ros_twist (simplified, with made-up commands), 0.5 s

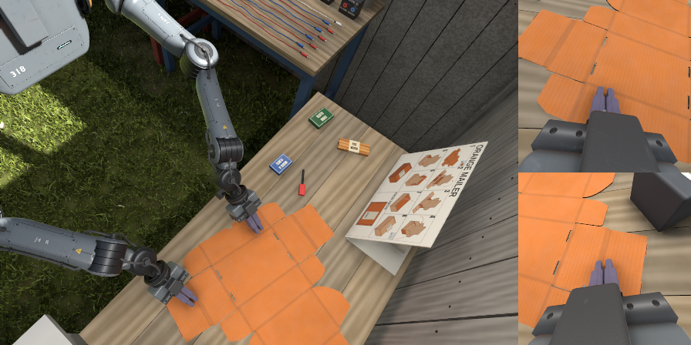R 764 -176 21, 70 9 -71, 11 -99 -1, 6. L 772 111 21, 70 -6 -71, -9 -100 -1, 6. Base. Camera 893 -192 1025, -21 41 -89, 77 63 10

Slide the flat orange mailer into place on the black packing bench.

right_twist: {linear: {x: -0.069, y: -0.078, z: 0.000}, angular: {x: 0.00, y: 0.00, z: 0.00}}
right_gripper: {position: 0.008}
left_twist: {linear: {x: -0.090, y: -0.078, z: 0.000}, angular: {x: 0.00, y: 0.00, z: 0.00}}
left_gripper: {position: 0.008}
cmd_vel: {linear: {x: 0.000, y: 0.000}, angular: {z: 0.000}}
